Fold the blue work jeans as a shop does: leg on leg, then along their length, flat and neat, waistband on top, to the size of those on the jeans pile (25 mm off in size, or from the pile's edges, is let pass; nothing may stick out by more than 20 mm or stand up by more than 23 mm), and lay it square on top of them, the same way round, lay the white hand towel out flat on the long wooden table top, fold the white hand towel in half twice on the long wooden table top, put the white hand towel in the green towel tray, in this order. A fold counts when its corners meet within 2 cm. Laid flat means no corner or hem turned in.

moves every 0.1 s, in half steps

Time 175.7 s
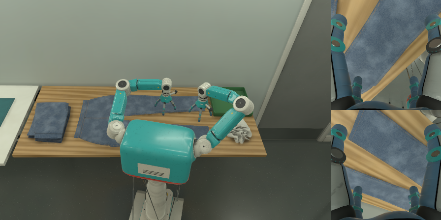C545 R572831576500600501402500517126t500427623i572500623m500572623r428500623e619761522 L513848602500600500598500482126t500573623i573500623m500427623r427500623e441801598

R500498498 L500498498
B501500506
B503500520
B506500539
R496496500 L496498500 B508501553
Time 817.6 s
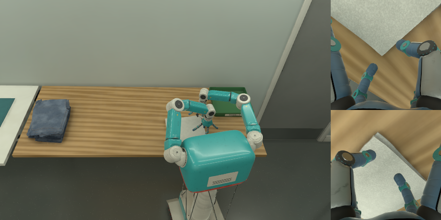C545 R585891631500600500515500401043t500472623i595500610m500528623r407500611e653831605 L591892588500600500485500599044t500529623i593500611m500471623r408500612e528811567

L504498500
hold
hold
R500504496 L502504500502498500500
R500512496500498500500 L502512500
R499524494500496500500 L504524502
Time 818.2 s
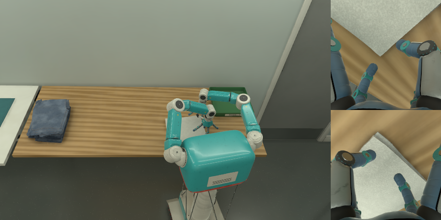C545 R585893631500600500516500401043t500472623i595500610m500528623r407500611e653832605 L592893588500600501484499599044t500529623i593500611m500471623r408500612e529811567

R497532492498494500500 L504534504502498500500
R497534490498494500500 L506536503502496500500
R497528490500494500500 L506532501
R497520492500496500500 L504524502502498500500
R497514494 L504514500
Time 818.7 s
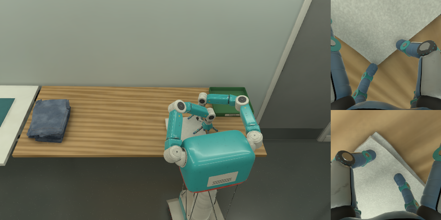C545 R584901629500600499521499402043t500472623i595500610m500528623r407500611e652836605 L593902589500600502482498598044t500529623i593500611m500471623r408500612e532816568

L502504500
hold
L500498498
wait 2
R502500500 L500500498
R502504498 L500504498
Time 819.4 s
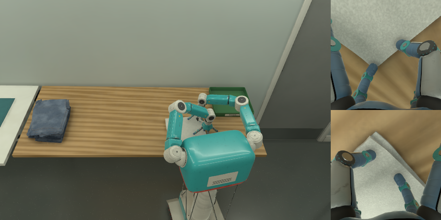C545 R584902629500600499521499402043t500472623i595500610m500528623r407500611e652837605 L593903589500600502482498598044t500529623i593500611m500471623r408500612e532817569

R500506498 L500506498
R500506498 L502504500
R500506498 L502504500
R500506498 L500504498
R500504498 L500504498
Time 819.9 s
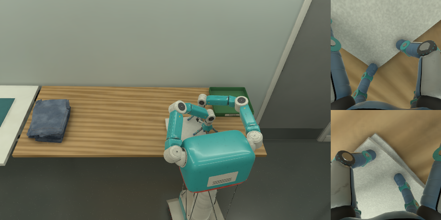C545 R584905629500600499521499402043t500472623i595500610m500528623r407500611e651838605 L593906589500600502482498598044t500529623i593500611m500471623r408500612e532818569

R502504498 L500504500
R502504498 L500504500
R502504498m500501501 L500506498
hold
R502504498t500499500
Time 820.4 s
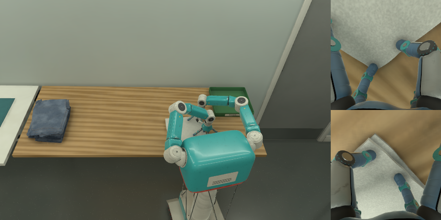C545 R584905629500600499521499402043t500472623i595500610m500528623r407500611e651838605 L593907589500600502482498598043t500529623i593500611m500472623r408500612e533819569

R502506498 L500504500
hold
Rm500502501 Lm500499501
hold
Rt500499501
Lt500499500m500498501
Rm500503501
hold
Rm500501500r497500497 Lm500499501
Rt500505499i501500499m500492498r498500498 Lt500492498i502500498m500511497r497500498
Rt500511496i498500502m500484494r501500500 L500504500t500484494i499500500m500522491r499500500
Rt500516494i495500504m500477491r503500502 Lt500479491i497500502m500528486r503500502
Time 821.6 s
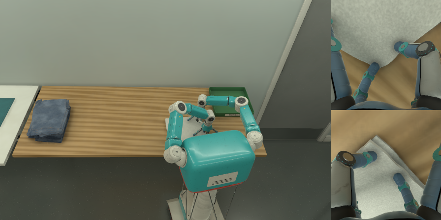C545 R584905629500600499521499402040t500474623i595500610m500526623r408500612e651839605 L593907589500600502482498598036t500525622i592500612m500476621r407500611e533819569

Rt500511496i494500505m500482493r504500503 Lt500487494i496500503m500517492r506500505
Rt500504499i494500505m500493498r503500502 Lt500495499i497500502m500504500r506500504
R500502496t500499502i495500504m500500502r502500501 L500500498t500502503i498500501m500494506r503500502
Rt500497503m500503503 L500502498t500503503m500493506r502500501
R502504498i499500501m500503503r498500498 L500504498t500502503m500494505r503500502
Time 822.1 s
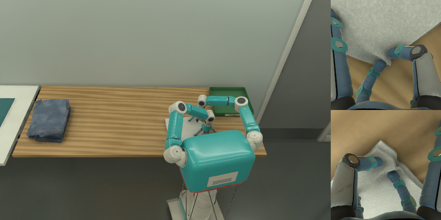C545 R584906628500600499520499402015t500484620i587500616m500513619r417500618e651839605 L593908590500600502482498598009t500514619i584500618m500491617r414500617e533819569

Ri502500499r495500497 Lt500500502i503500498m500497503r502500501
Rt500497502i503500497m500503502r493500495 L500504498i505500496m500498503r501500500
Ri504500497m500504502r493500495 Lt500501502i506500495m500497503r498500499
Rr496500497 Li504500497m500496503r497500498
R502506498t500495503m500506503r496500497 Lt500504502i503500498m500493503r495500497
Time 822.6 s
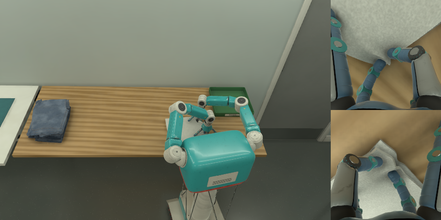C545 R584906628500600499520499402016t500484620i588500615m500514620r412500616e652839605 L593907590500600503482497598008t500512621i585500617m500490619r414500617e533819569

Rt500493503i503500497m500509503 L500506500t500509502i509500493m500488503r494500495
Rt500491503i503500497m500511503r492500493 L500504500t500512503i508500494m500485504r492500494
Rt500491503i504500497m500511503 Lt500513503m500485504r496500497
Rt500490503m500511503 Lt500513503m500485504r496500497
R502504498t500490503m500511503 Lt500512503i503500497m500485504r497500497
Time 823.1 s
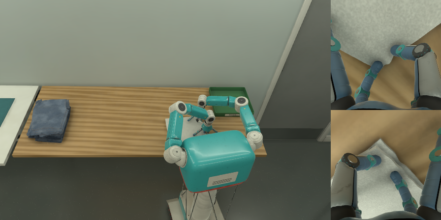C545 R584906628500600499521499402025t500481621i591500613m500519621r408500612e652839605 L594907590500600503482498598023t500520621i592500612m500483620r407500612e533819569

Rt500489503i503500497m500511503 Lt500511503i503500497m500485504r497500497
R502506500t500494502i504500496m500506502 Lt500506502i503500497m500491503
R502506500t500503500i503500498m500495499r497500497 L498504500t500497500i503500497m500503500r497500498
R502506498t500510496i501500499m500485494r499500499 Lt500490497i501500499m500514495r499500500
Rt500517492i498500502m500475487r501500501 Lt500483492i498500501m500523488r503500502
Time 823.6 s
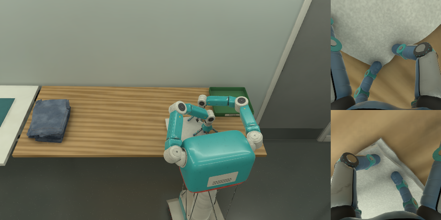C545 R584906628500600499521499402023t500482621i594500611m500518620r408500613e652839605 L593907590500600503482498598021t500519621i592500612m500484620r406500611e533819569

Rt500518490i495500504m500474484r503500502 L498504500t500482490i497500503m500524485r506500505
Rt500512494i495500504m500483490r504500503 Lt500489495i496500503m500514492r506500504
R502500498t500505498i495500504m500491496r504500503 L500500498t500495499i497500502m500504499r504500503
R502502498t500502501i495500504m500496500r506500504 L500502498t500499501i497500502m500500502
Rt500500501m500499501r504500503 L500504498t500499501i497500502m500498503r504500503
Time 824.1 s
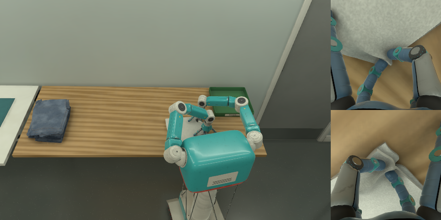C545 R584906628500600499521499402004t500490618i587500616m500507617r413500616e652839605 L593908590500600503482497598003t500512619i587500616m500495616r414500617e533820569

R500504500t500500502m500500502 L500506498t500500502i497500502m500497504r502500501
R502506500t500500502i499500500m500501503 Lm500497504r499500500
Rt500499502i501500499m500502503r499500499 Lt500501502i499500500m500496503r496500497
Ri503500498m500503503r498500498 L500506498i501500499m500496503r496500497
R502506498t500496502i505500497m500504503r496500497 Lt500503502i504500497m500494503r494500496
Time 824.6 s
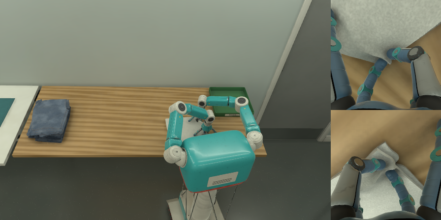C545 R584906628500600499521499402005t500490620i586500617m500509619r415500617e652839605 L593908590500600503482497598004t500511620i586500617m500493619r414500617e533820569

Rt500493503i508500494m500508504r490500492 L500504500t500506503i507500495m500491504r492500494
Rt500491503m500510504r492500494 Lt500508503i509500493m500488504r493500494
Rm500510504r493500495 Lt500508503i507500494m500488504r495500495
R502506500t500491504i503500497m500511504 Lt500509503m500488504r497500497
Rt500494503i504500496m500506503r495500496 Lt500507504m500490505
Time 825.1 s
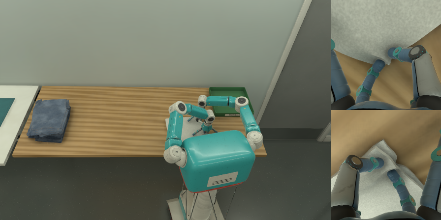C545 R584906628500600499521499402013t500486620i592500612m500513620r407500612e652839605 L593907590500600503482497598012t500514621i595500609m500488620r408500612e533820569

R502506498t500500501i503500497m500498500r497500497 Lt500502502m500496503
R502506498t500505498i501500499m500491496r501500501 L498504500t500496499i497500503m500505499r498500498
Rt500509496i498500502m500486493r505500504 Lt500492496i495500504m500512494r501500501
Rt500510495i496500503m500486492r505500504 Lt500489495i495500504m500515492r503500502
Rt500513492i496500503m500482488r505500504 Lt500488493i495500504m500516490r504500503
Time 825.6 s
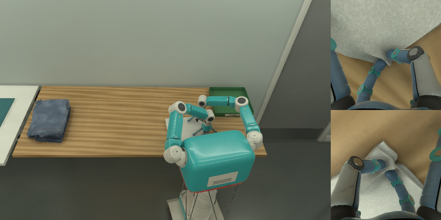C545 R584906628500600499521499402004t500490619i590500614m500507618r410500614e652839605 L593908591500600503482498598003t500510619i592500612m500493618r410500614e533820569

R502504496t500515490m500479484r505500504 L500502500t500486491i495500504m500518487
R502504496t500521485i497500502m500472476 L500504500t500481487i494500504m500524480r505500503
L500504500i494500504
Rt500520485i497500502 Li494500504m500523481r504500503
R502506498t500521484i497500502m500471475r502500501 Lt500480485i494500503m500527477r505500503
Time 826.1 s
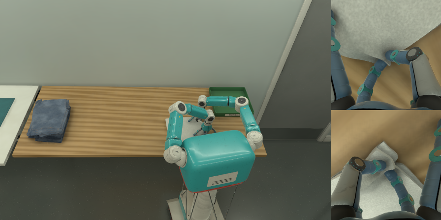C545 R584906627500600499521499402001t500491619i585500617m500506618r414500617e652839605 L593908591500600502482498598001t500508619i585500617m500494618r416500618e533820569

Rt500522483m500470473 L500504500t500478482i494500503m500529473r504500502
Rt500522482m500470472 Lt500477482i495500503r501500500
Rt500523482r504500502 Li494500503m500530472r501500500
Rr505500503 Lr503500501
Rr505500503 Lr504500502
Rr505500503 Lt500477481i494500503r504500502
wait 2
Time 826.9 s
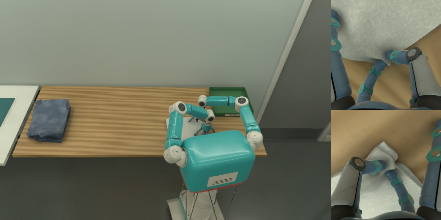C545 R584906627500600499520499402001t500492619i583500619m500506618r418500619e652839605 L593908591500600502482498598001t500508619i581500619m500494618r424500622e533820569

R504500498 L500500498
R504494498 L498494498
R504484500 L498482498498498500500
R504472502 L498472496
R504460502500502500500 L498462496498500498500
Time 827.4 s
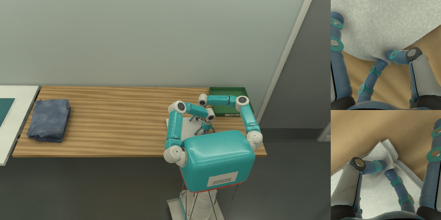C545 R585902627500600499520499402001t500492619i583500619m500506618r420500620e653837605 L592904591500600501481499598001t500508620i576500622m500494618r424500622e532818569

R504454502m500469471 L498454496496500498500m500530471
R502452502502502500500 L500452496
R502452500 L500452496
R500452500t500523481 L500452496
R500452502 L500452496
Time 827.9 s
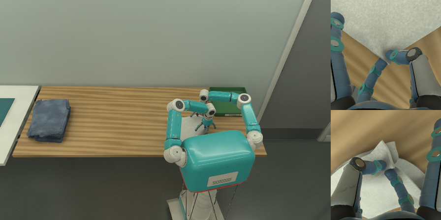C545 R585890628500600499519499402001t500492620i583500619m500506618r421500621e654831605 L592891591500600500481500598001t500509620i576500622m500495618r424500622e529812567

R500452502 L502454496
R500452502 L502454496
R500452500 L502452496t500476480
R500452500 L502452496
R500452502 L502452496
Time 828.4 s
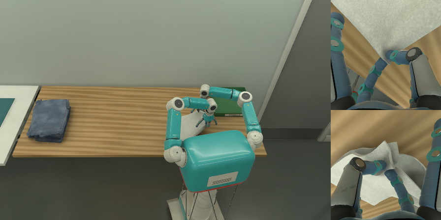C545 R585878628500600499519499402001t500492620i583500619m500506618r421500621e654825604 L592879590500600500481500598001t500509620i576500622m500495618r424500622e528806565

R500452502 L500454498
R498452502 L500454498
R500456502 L502456496
R500462500 L502464496
R500470500 L502470496
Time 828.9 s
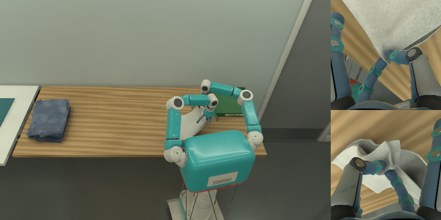C545 R585868628500600499519499402001t500492620i583500619m500506618r421500621e653820602 L592869590500600500481500598001t500509620i576500622m500495618r424500622e527802562

R500478502 L502478498
R500484502 L502484498
hold
hold
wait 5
R500496500
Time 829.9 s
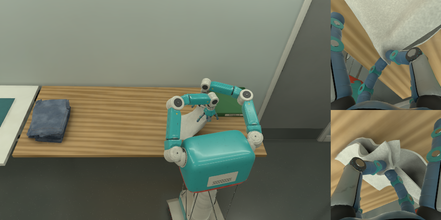C545 R585865628500600499520499402001t500492620i583500619m500506618r421500621e652818602 L592866590500600500481500598001t500509620i576500622m500495618r424500622e527801562

L500498498
R500496498502502502500 L500498500
hold
hold
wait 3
R498498498 L498498498500498500500 B500500498
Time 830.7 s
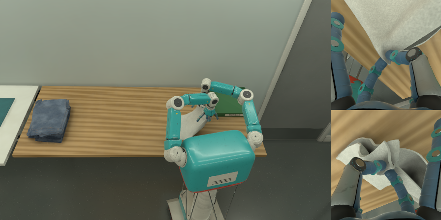C545 R585865627500600500519500402001t500492620i583500619m500506618r421500621e653818602 L592866591500600500481500598001t500509620i576500622m500495618r424500622e527801562

R494498499502498500500 L496498498 B500500495
R492498499 L496498498500498500500 B500500489
R492498499500498500500 L496500496 B500500485
R490496497500498500500 L493498495500496502500 B500499482
R484496498500496500500 L488498497500494500500 B500499480
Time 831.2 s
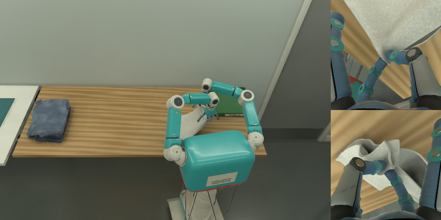C545 R587865628500600500517500401001t500492620i583500619m500506618r421500621e654818599 L593867591500600500482500598001t500508620i576500622m500495618r424500622e528800564

R478496498500494500500 L484498498500494500500 B500498478
R472496497502492500500 L480498498500494500500 B500497478
R470496497502492500500 L480496498500492500500 B500496478
R468496497500492502500 L478496498500492500500 B500495479
R468498497500492502500 L479498496500492500500 B500494480
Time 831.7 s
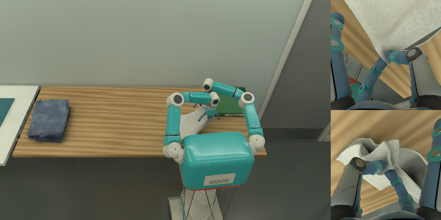C545 R589865628500600500516500401001t500492620i583500619m500506618r421500621e653819594 L594866591500600500484500599001t500508620i576500622m500495618r424500622e527799569

R468498497500492500500 L479498496500492500500 B500493482
R472496497502494500500 L480496498500492500500 B500492485
R474496497502494500500 L482498498500494500500 B499491488
R477496496500494500500 L486498497500494500500 B499491492
R481496496500496500500 L489496495 B500490494
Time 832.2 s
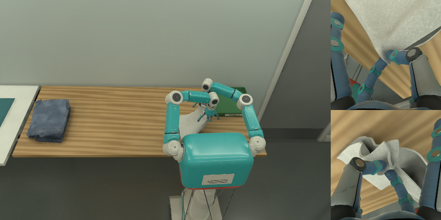C545 R587865628500600500517500401001t500492620i583500619m500506618r421500621e649819591 L594867591500600500483500599001t500508620i576500622m500495618r424500622e525798572

R488498497500496500500 L494496497500496500500
R490498499 L494498499
R490496497500498500500 L492496497500498500500
R492496499
L498498498
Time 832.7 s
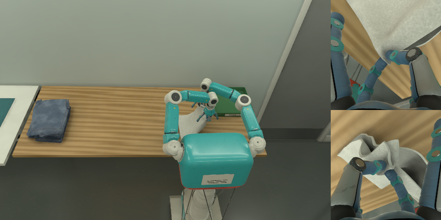C545 R585865628500600500518500402001t500492620i583500619m500506618r421500621e646820590 L592866591500600500481500598001t500508620i576500622m500494618r424500622e524798572

hold
hold
B500500500
hold
R500498498
